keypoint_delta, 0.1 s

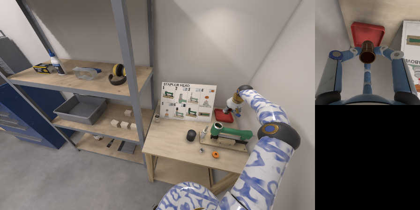R 535 591 606, 20 91 36, -81 -5 58, 34, tips 0 -25 146, 22 13 146, -22 12 146. Head 18 42. Camera 733, 0 67 74, 100 0 0

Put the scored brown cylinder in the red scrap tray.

R504528506488499510512501492t500514494i481490490m520491490
